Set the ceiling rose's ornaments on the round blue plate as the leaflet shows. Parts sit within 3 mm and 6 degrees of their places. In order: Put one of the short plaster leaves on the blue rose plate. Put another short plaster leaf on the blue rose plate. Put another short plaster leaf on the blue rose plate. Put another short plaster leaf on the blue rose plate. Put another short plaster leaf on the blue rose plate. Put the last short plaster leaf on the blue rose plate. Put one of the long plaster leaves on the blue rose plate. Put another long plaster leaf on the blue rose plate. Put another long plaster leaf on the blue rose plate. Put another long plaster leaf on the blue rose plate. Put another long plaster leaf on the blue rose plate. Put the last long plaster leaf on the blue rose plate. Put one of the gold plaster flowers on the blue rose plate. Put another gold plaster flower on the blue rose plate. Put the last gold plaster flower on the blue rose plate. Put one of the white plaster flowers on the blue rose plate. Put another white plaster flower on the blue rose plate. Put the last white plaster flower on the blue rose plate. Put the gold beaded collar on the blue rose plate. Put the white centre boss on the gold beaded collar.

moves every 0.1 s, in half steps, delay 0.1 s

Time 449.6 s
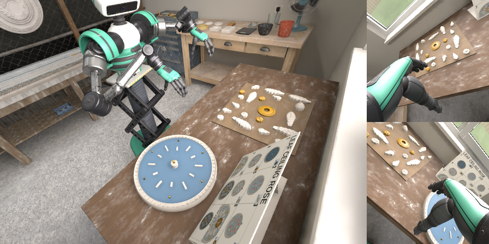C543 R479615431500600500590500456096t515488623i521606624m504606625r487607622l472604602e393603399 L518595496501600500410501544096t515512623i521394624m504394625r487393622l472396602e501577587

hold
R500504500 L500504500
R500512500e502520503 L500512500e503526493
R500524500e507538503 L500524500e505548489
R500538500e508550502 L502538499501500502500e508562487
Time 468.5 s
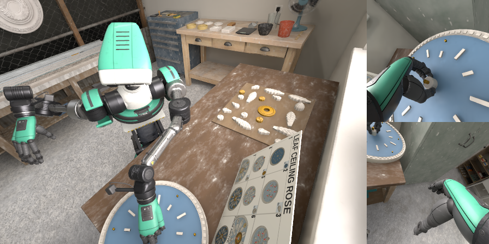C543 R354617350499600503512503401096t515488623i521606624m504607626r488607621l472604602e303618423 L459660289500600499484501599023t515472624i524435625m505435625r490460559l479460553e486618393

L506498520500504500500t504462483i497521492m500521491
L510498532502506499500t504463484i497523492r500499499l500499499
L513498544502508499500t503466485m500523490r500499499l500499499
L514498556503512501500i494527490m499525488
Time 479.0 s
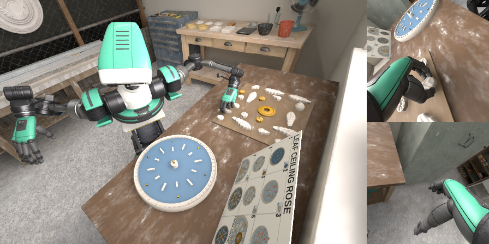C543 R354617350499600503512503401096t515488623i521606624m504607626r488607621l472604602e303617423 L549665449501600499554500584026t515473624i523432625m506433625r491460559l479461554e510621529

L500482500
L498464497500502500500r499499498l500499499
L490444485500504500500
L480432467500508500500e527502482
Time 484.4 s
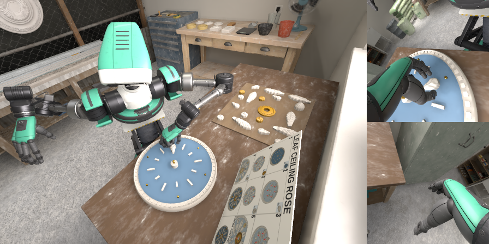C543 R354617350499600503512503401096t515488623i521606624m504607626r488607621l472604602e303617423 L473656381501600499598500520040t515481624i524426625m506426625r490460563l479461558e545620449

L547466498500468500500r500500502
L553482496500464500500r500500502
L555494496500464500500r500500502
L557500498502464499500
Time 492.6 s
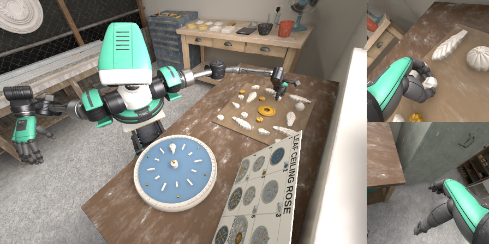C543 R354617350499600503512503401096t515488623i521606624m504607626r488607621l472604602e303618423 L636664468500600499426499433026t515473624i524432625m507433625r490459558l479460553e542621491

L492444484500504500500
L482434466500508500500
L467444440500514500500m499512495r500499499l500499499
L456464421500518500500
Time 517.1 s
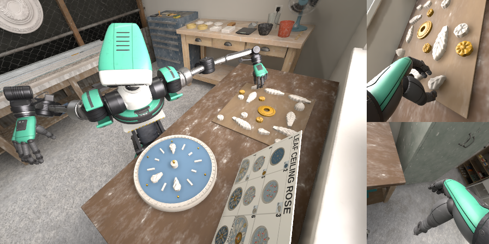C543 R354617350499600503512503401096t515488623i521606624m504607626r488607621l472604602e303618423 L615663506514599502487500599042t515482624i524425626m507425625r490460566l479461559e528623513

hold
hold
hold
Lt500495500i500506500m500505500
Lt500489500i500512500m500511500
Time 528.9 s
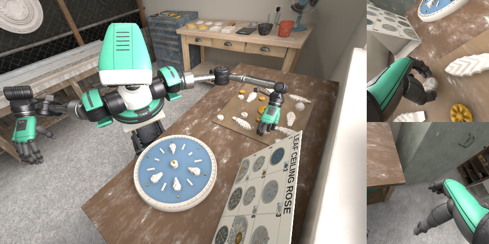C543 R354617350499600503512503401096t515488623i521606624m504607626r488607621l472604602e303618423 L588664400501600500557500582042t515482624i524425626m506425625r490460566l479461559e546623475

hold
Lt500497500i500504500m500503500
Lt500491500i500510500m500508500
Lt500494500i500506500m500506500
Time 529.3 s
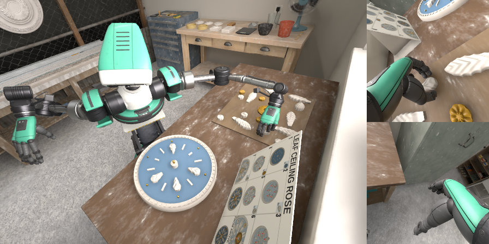C543 R354617350499600503512503401096t515488623i521606624m504607626r488607621l472604602e303618423 L588664400501600500557500582039t515480624i524427626m506426625r490460566l479461559e546623476

Lt501492499i500504499m500504499r500500499l500500499
Lt502483495i499508497m500507497r500500497l500500498
Lt503473492i498514496m500511496l501500497
Lt503474491i498515496r500500497
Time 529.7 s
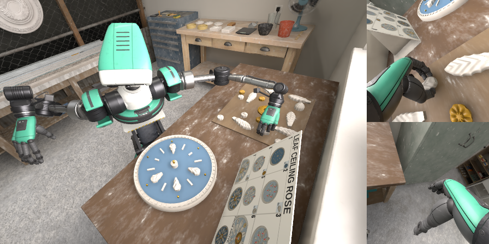C543 R354617350499600503512503401096t515488623i521606624m504607626r488607621l472604602e303618423 L588664400501600500557499582026t515473624i524431625m506433624r490460563l479461557e546623476

Lt502478493r500500497l501499498
Lt502483495i499512497m499507498l500500498
Lr500500497l500500498
Ll500500498
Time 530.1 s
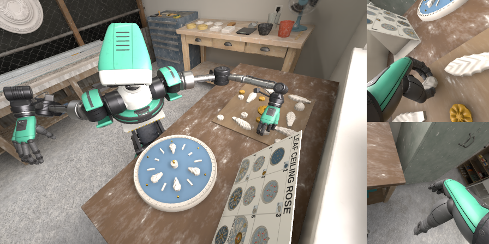C543 R354617350499600503512503401096t515488623i521606624m504607626r488607621l472604602e303618423 L588664400501600500557499582026t515473624i524431625m506433624r490460561l479460555e546623476

L500496500r500499497l500499498
L500482500
L497464499i498512497l500499498
L482442495r499499499
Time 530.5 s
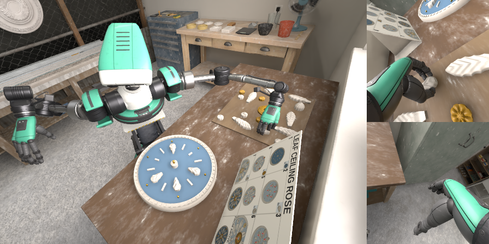C543 R354617350499600503512503401096t515488623i521606624m504607626r488607621l472604602e303618423 L588661400501600500557499582026t515473624i524431625m506433624r491459557l478459552e546623475

L462430490e497480514
L431444484500498500500
L408464478501494502500r500499499l500499499
L397486473501494502500t502481494i498513496m500508497
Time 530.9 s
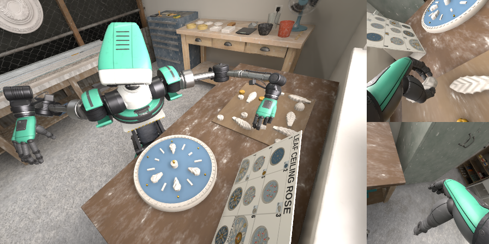C543 R354617350499600503512503401096t515488623i521606624m504607626r488607621l472604602e303618423 L574650397501600500555499584026t515473624i524431625m506433624r490458557l478458551e545620481

L394494472498496501500t502479493i498514496m500509497r500499499
L393498473498496501500t502476492i498516495m500510496
L393500473499494503500t503474491m500511496
L393500473499494503500
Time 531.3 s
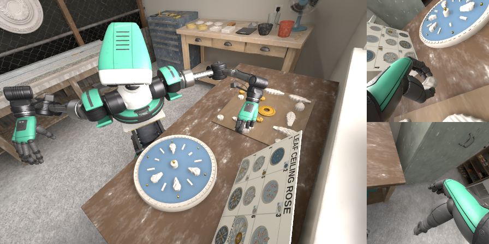C543 R354617350499600503512503401096t515488623i521606624m504607626r488607621l472604602e303618423 L555649391501600500552499585025t514473624i524432625m506433624r490457556l478458551e544620486

L392498472498496501500
L393498473500496500500
L393500473500496500500t503478493i498514496m500509497
L394498472498494501500t502481494i498513496m500508497
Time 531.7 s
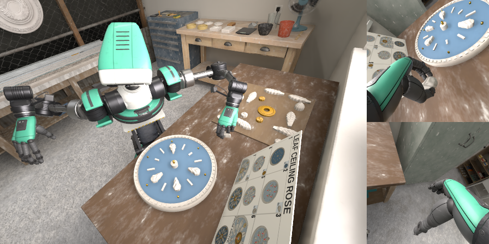C543 R354617350499600503512503401096t515488623i521606624m504607626r488607621l472604602e303618423 L531649386501600501549499587025t514473624i524432625m506433624r490457556l478458551e543620486

L394498472t502483495i498512497m500507498e509494470
L393498473498496501500
L393498473500494500500t503481494
L392500472t502482495
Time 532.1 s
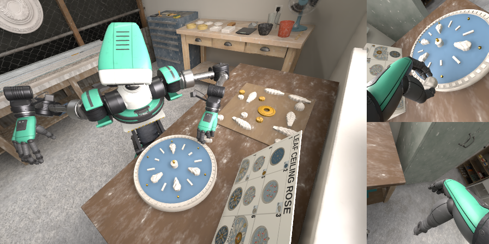C543 R354617350499600503512503401096t515488623i521606624m504607626r488607621l472604602e303618423 L508649379501600500546500589026t514473624i524432625m506433625r490457556l478458551e545619479

L393498471498496501500t502483495
L394498472498494501500e501490420
L393498473498494501500t502480494i498513496m499509496e495482414
L393498473498496501500t502481495i498513497m500508497
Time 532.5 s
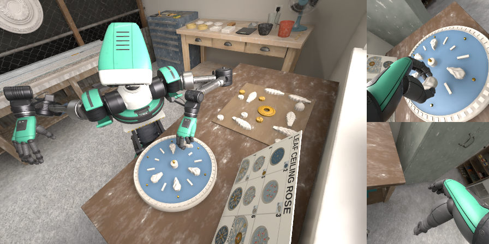C543 R354617350499600503512503401096t515488623i521606624m504607626r488607621l472604602e303618423 L483649372500600500542500591026t515473624i524432625m506433625r490457556l478458551e546617458

L393498473498496501500
L394502475501494502500t503478493i498514496m500509497
L401504475500494500500t502480494i499512496m499507497
L419512480498496501500t502482495i499511497m499506498e466488424
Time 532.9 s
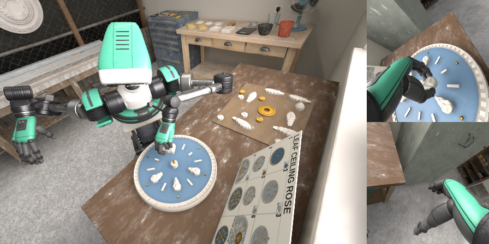C543 R354617350499600503512503401096t515488623i521606624m504607626r488607621l472604602e303618423 L460649366500600501539499592026t515474624i523432625m506434624r490457556l478458551e540615435

L441520487t502480495i499512497m500507498
L466526492498498501500t503477493i498513496m500508497
L482524495t503480494i498512497
L494514499t502482495m500507498
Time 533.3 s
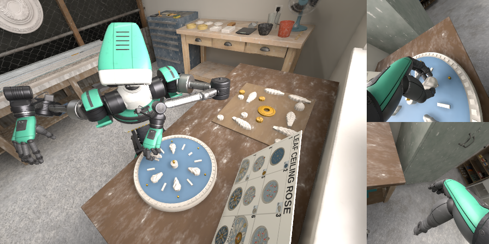C543 R354617350499600503512503401096t515488623i521606624m504607626r488607621l472604602e303618423 L451654364500600500538500593026t515473624i524432625m506433624r490457556l478458551e536614428

L498504501
Li499512497
hold
L500502500
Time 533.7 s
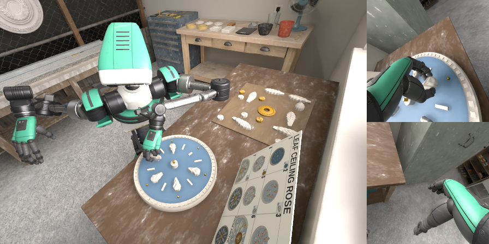C543 R354617350499600503512503401096t515488623i521606624m504607626r488607621l472604602e303618423 L451655364500600500538500593026t515474624i524432626m506433625r490457556l478458551e536615427

L499510503500504500500
L499518506500508500500
L499520503
L501520502
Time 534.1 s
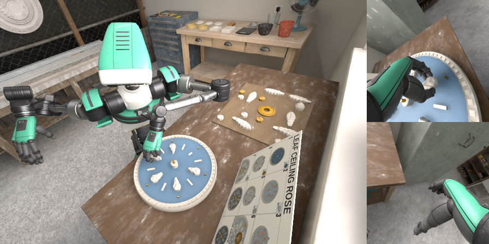C543 R354617350499600503512503401096t515488623i521606624m504607626r488607621l472604602e303618423 L451658365500600500541500591026t515474624i524432626m506433625r490457556l478458551e536617427

L500516500
L500512500
L500510500
L500508500
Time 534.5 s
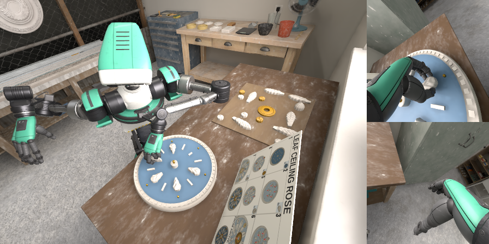C543 R354617350499600503512503401096t515488623i521606624m504607626r488607621l472604602e303618423 L451661365500600500541500591026t515474624i524432626m506433625r490457556l478458551e536618428

hold
hold
hold
Lt501491498i499506499m500504499
Lt501500500i500501500m500501500
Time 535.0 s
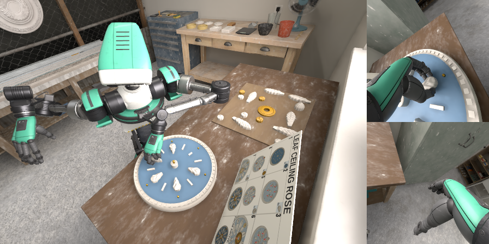C543 R354617350499600503512503401096t515488623i521606624m504607626r488607621l472604602e303618423 L451662365500600500541500591026t515474624i524432626m506433625r490457556l478458551e536619428

Lt500501500i500499500m500499500
Lt500501500i500498500m500498500
Lt500501500i500498500m500497500
Lt500502500i500497500m500497500
Lt500504500i500497500m500496500r500501504l500502503
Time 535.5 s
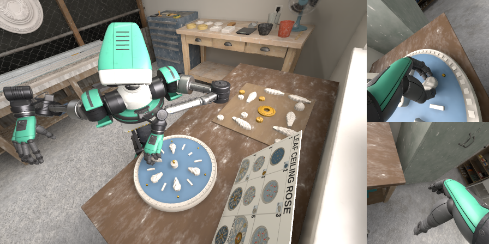C543 R354617350499600503512503401096t515488623i521606624m504607626r488607621l472604602e303618423 L451662365500600500541500591031t515476624i524430626m507431625r490457556l478458551e536619428

Lt500503500l500501503
Li499499500r500502507l500501503
Ll501502504
L501490502r500500503
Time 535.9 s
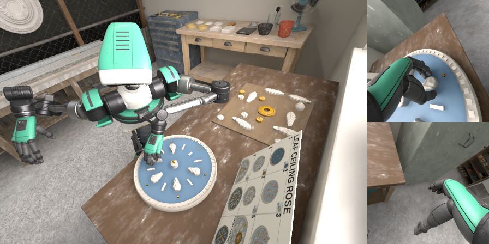C543 R354617350499600503512503401096t515488623i521606624m504607626r488607621l472604602e303618423 L451662365500600500541500591037t515479624i524427626m507427625r490459560l478459554e536619428

L501474502r500500502l501501503
L512456499500498500500t500502500i500498499m500497500r500500502
L532442498500492500500l500500502e510470522
L563444496500484500500m500498500r500500501e523472545
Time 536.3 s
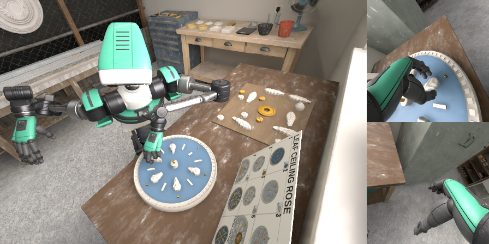C543 R354617350499600503512503401096t515488623i521606624m504607626r488607621l472604602e303618423 L452657365500600500540500591039t515480624i523426626m507426625r490459565l479461558e536617428

L589460496500478500500i500499500
L604480497502474499500
L610492498502472499500
L609498501500472500500
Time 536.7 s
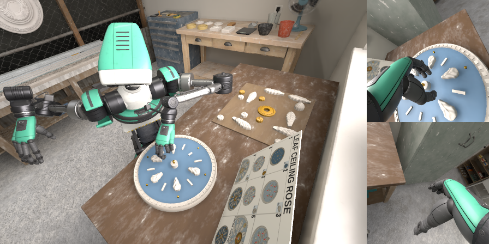C543 R354617350499600503512503401096t515488623i521606624m504607626r488607621l472604602e303618423 L469648364500600500526500597042t515481624i524425625m507424625r490459566l478461559e542614440

L609500504499470498500e519502574
L609500508501468497500
L608500514502466499500
L607500522500466500500
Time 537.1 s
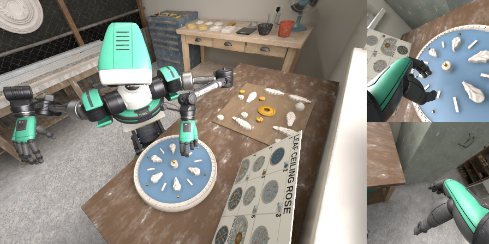C543 R354617350499600503512503401096t515488623i521606624m504607626r488607621l472604602e303618423 L493648365500600499504501600042t515481624i524424625m507424625r490459566l478461559e546615456

L602498530500464500500
L595500537502462499500
L588500545501462497500
L576498548501464497500
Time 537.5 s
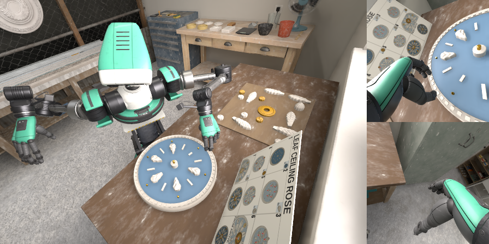C543 R354617350499600503512503401096t515488623i521606624m504607626r488607621l472604602e303618423 L515648371499600500477500597042t515481624i524424625m507424625r490459566l478461559e546617470

L565498546502466499500
L550500539502472499500
L536500529500480500500
L521500517500488500500
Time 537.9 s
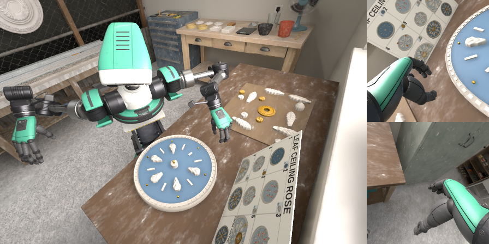C543 R354617350499600503512503401096t515488623i521606624m504607626r488607621l472604602e303618423 L529648381500600500454500589042t515481624i524424625m507424625r490459566l478461559e545618482

hold
L501500502
hold
hold
L518502498500488500500
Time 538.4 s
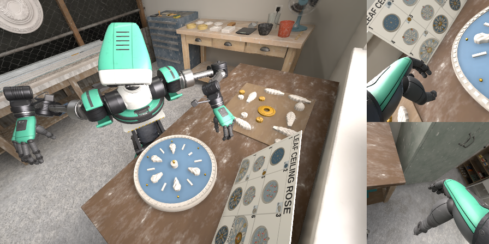C543 R354617350499600503512503401096t515488623i521606624m504607626r488607621l472604602e303618423 L532648383500600500449500586042t515481624i524424625m507424625r490459566l478461559e544618484

L535504495500474500500
L545506496500466500500
L550504500502464499500
L550502503502462499500
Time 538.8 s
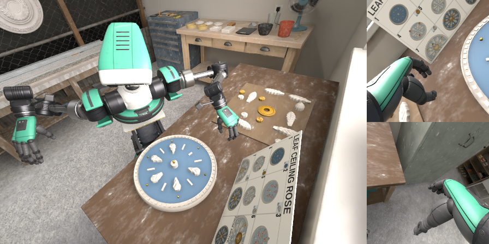C543 R354617350499600503512503401096t515488623i521606624m504607626r488607621l472604602e303618423 L539649383499600500434500575042t515481624i524424625m507424625r490459566l478461559e545619482

L550500503499462498500
L548500504499462498500e503492486
L547502505500462500500
L545500506500462500500
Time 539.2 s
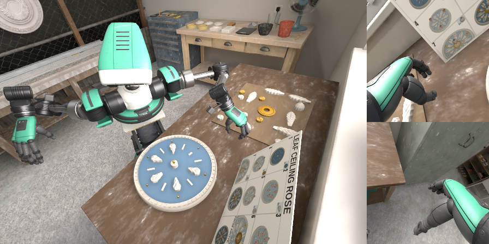C543 R354617350499600503512503401096t515488623i521606624m504607626r488607621l472604602e303618423 L550649383500600499415500553042t515481624i524424625m507424625r490459566l478461559e545618479

L544502509502462499500
L543498510501462497500
L540498509500462500500
L540500509500462500500
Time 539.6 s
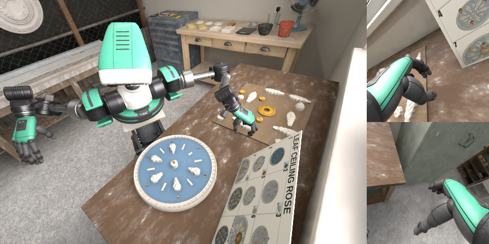C543 R354617350499600503512503401096t515488623i521606624m504607626r488607621l472604602e303618423 L560649385500600499404500527042t515481624i524424625m507424625r490459566l478461559e546618475

L540500509502462499500
L540500509502462499500
L538500510499462498500
L537500509499462498500
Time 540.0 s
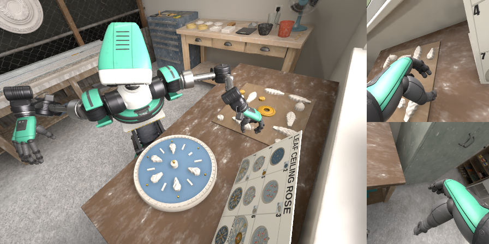C543 R354617350499600503512503401096t515488623i521606624m504607626r488607621l472604602e303618423 L567649387499600500400499502042t515481624i524424625m507424625r490459566l478461559e546618471

L538498506502462499500
L541500504502462499500e500492468
L543500500500462500500
L552498494500462500500
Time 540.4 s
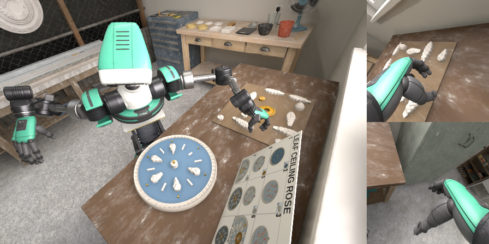C543 R354617350499600503512503401096t515488623i521606624m504607626r488607621l472604602e303618423 L576649388500600500403500474042t515481624i524424625m507424625r490459566l478461559e546617466

L560500489500462500500
L574504477499466498500
L584508467499470498500
L573520468501478497500
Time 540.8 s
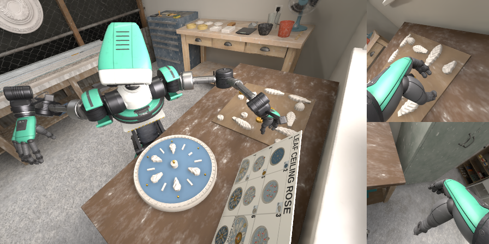C543 R354617350499600502512503401096t515488623i521606624m504607626r488607621l472604602e303618423 L591650385499600499416499446042t515481624i524424625m507424625r490459566l478461559e545616449

L551528475501488497500
L530530487
L516526494499500498500
L506516498499500498500
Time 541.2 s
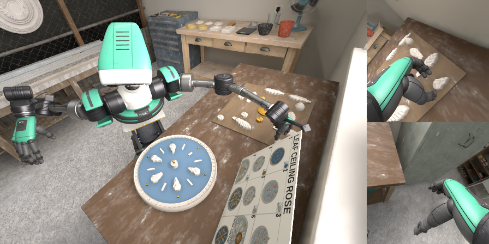C543 R354617350499600503512503401096t515488623i521606624m504607626r488607621l472604602e303618423 L601654381500600499421499439042t515481624i524424625m507424625r490459566l478461559e542617441

hold
hold
L500500500
L500502500
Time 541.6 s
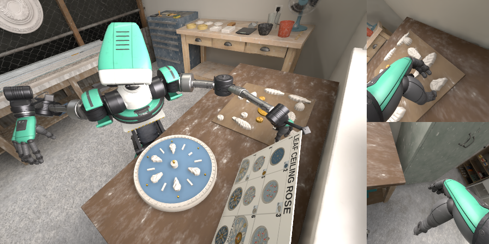C543 R354617350499600503512503401096t515488623i521606624m504607626r488607621l472604602e303618423 L602657380500600499421500439042t515481624i524424625m507424625r490459566l478461559e542618441

L498512501
L498522501
L499528503e503504505
L499526503
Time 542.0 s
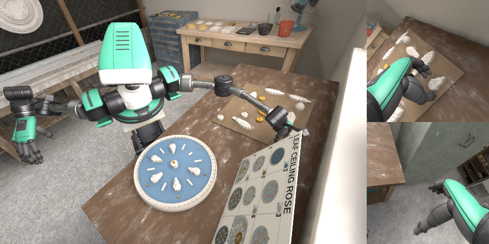C543 R354617350499600503512503401096t515488623i521606624m504607626r488607621l472604602e303618423 L602661381500600499421500439042t515481624i524424625m507424625r490459566l478461559e543619442

L500520500
L500514500
L500506500
hold
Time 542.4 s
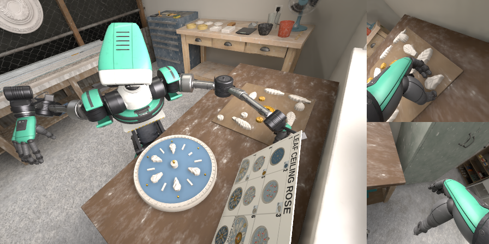C543 R354617350499600503512503401096t515488623i521606624m504607626r488607621l472604602e303618423 L602664381500600499421500439042t515481624i524424625m507424625r490459566l478461559e543620442

Lt500497500i500502500m500503500
Lt500491500i500508500m500508500
Lt500489500i500511500m500512500
Lt500498500i500500501m500501500
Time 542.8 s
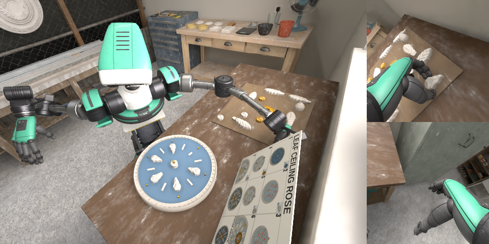C543 R354617350499600503512503401096t515488623i521606624m504607626r488607621l472604602e303618423 L602664381500600499421500439029t515475625i524431625m507431626r490459566l478461559e543620442

Lt501490497i500502499m499504498r500500499l501500499
Lt502478493i499507498m499509496r500500497l501499498
Lt503473491i499512497m499514495l501499497
Lt502476492i498512497r500500497
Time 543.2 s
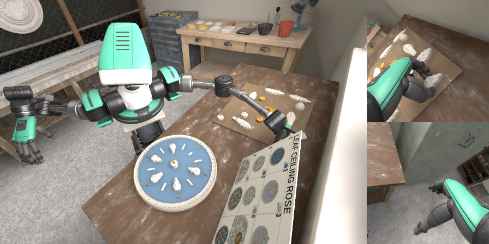C543 R354617350499600503512503401096t515488623i521606624m504607626r488607621l472604602e303618423 L602664381500600499421499439026t515472624i524431625m506430625r490459564l479461557e543620442

Lt502475491i498513496m500516494r500500497l500500498
Lt501482495i499509498m500512496l500500498
Lt501483495i499508498r500500497l500500498
L500498500l500499498
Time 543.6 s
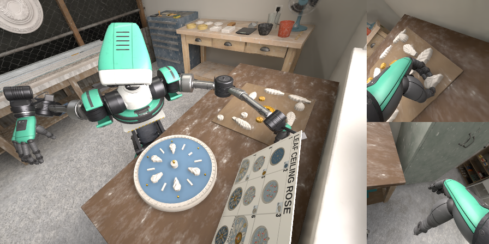C543 R354617350499600503512503401096t515488623i521606624m504607626r488607621l472604602e303618423 L602664381500600499421499439026t515472624i524432625m506431625r490460560l479460554e543620442

L500484500m500511496r500499497l500499498
L495466503
L475450510500502500500
L453444520t500482495r500499498l500499499
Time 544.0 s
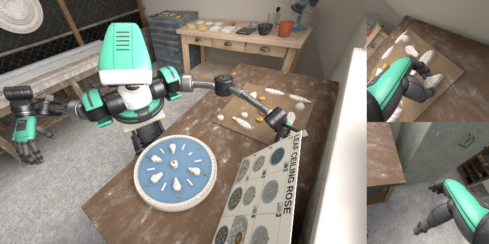C543 R354617350499600503512503401096t515488623i521606624m504607626r488607621l472604602e303618423 L601660381500600499421499439026t515473624i523432625m506431625r490459558l478459552e543619442

L429450526500504500500t500481494m500512496
L411462533500504500500t501478493i499510498m500513496r499499499l500499499e512484562
L402474537500504500500t502475492i499511497m499514495r499499499e507462565
L398484538501504502500t502474491m499515494e502450557
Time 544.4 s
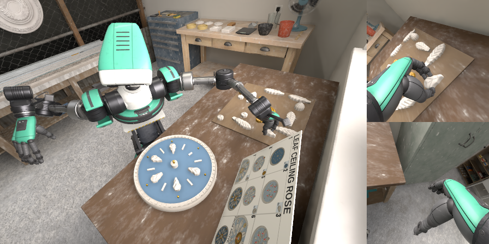C543 R354617350499600503512503401096t515488623i521606624m504607626r488607621l472604602e303618423 L582650388502600498419500442026t515472624i524433625m506431625r490458556l478458551e546614457

Re500498500 L396492539502506503500e496446551
Re500500500 L398498538502506503500i498511497e493452543
L398500538502506503500e491458537
L398502538502508503500e490464528
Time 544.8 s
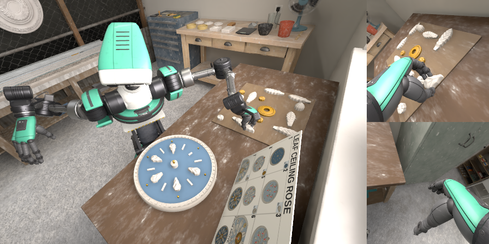C543 R354617350499600503512503401096t515488623i521606624m504607626r488607621l472604602e303618423 L563649395501600498417500445026t514472624i523433625m506431625r490457556l478458551e545606465

L396500536501508502500e488462522
L394500533501510502500e490468514
L395498530501512502500e491472504
L394500528502514503500e489470495
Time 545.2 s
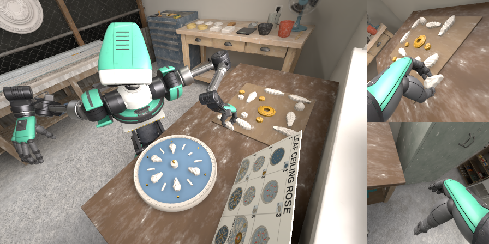C543 R354617350499600503512503401096t515488623i521606624m504607626r488607621l472604602e303618423 L540649402501600498413500451026t514472624i523433625m506431625r490457556l478458551e543599470

L393500524502518503500
L393500517502524503500
L394500511501530502500
L399500503501534502500
